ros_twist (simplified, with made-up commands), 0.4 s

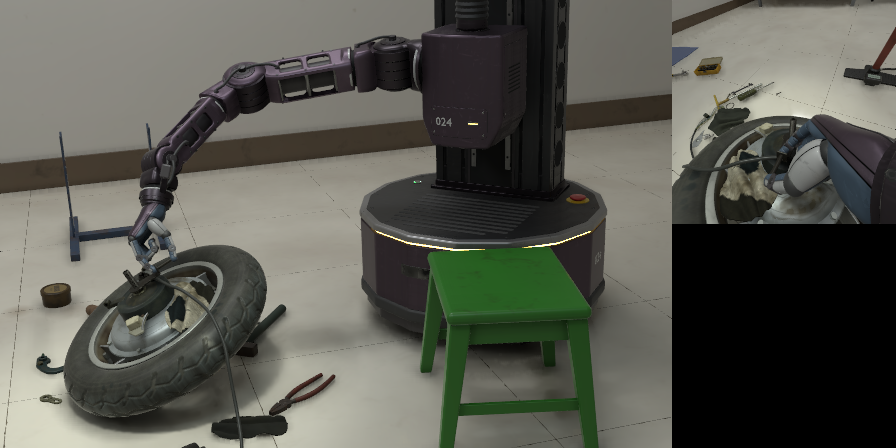R 573 -404 246, 16 66 -73, 74 -57 -36, 18, tips 14 16 105, 12 58 105, 6 37 55, -8 35 49, -18 33 45. Camera 1852 736 877, -81 -48 -32, -50 87 -4

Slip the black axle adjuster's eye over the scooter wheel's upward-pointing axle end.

twist: {linear: {x: 0.000, y: 0.000, z: 0.000}, angular: {x: 0.00, y: 0.00, z: 0.00}}
gripper: {position: 0.020}
thumb: {thumb_x: 0.000, thumb_y: -0.025, thumb_z: 0.003}
index: {index_x: -0.002, index_y: 0.026, index_z: 0.004}
middle: {middle_x: 0.000, middle_y: 0.000, middle_z: 0.000}
ring: {ring_x: 0.000, ring_y: 0.000, ring_z: 0.000}
little: {little_x: 0.000, little_y: 0.000, little_z: 0.000}
